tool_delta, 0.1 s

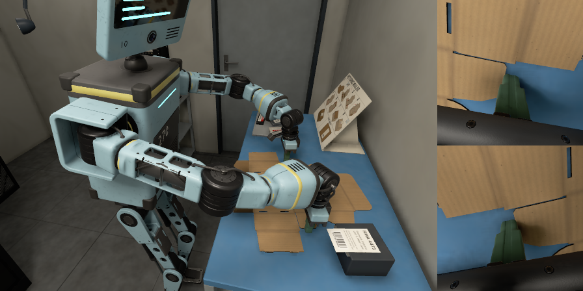R 266 660 526, -2 100 -1, 5 1 100, 0. L 283 660 908, 0 100 1, 6 -1 100, 0. Base. Camera 672, -2 53 85, 100 4 0

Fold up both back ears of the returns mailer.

R499504501499500500500 L499495500500500500501 B500500500
